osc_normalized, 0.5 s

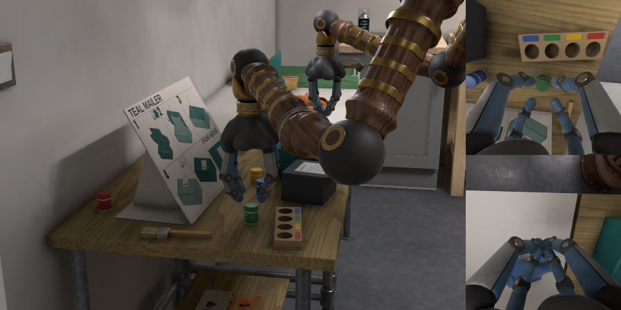R 698 -405 96, 0 0 -100, 33 94 0, 5, tips 0 -13 179, 12 -1 180, 0 12 180, -12 -1 180. L 479 314 79, 0 0 -100, -97 26 0, 51, tips 0 35 179, 36 0 179, 0 -35 179, -35 0 179. Base. Camera -351 1472 600, 58 -76 -29, -80 -60 -2

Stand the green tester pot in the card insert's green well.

[0.001, 0.002, 0.000, 0.000, 0.000, 0.000, 0.97, 0.000, -0.009, -0.003, 0.003, 0.000, -0.006, 0.006, 0.003, -0.006, -0.002, -0.006, -0.006, 0.011, 0.007, -0.218, 0.000, 0.000, 0.000, 0.65, 0.000, -0.045, 0.000, -0.041, 0.000, 0.001, 0.000, 0.041, 0.001, 0.038, 0.000, 0.001, 0.000, 0.000, 0.000]
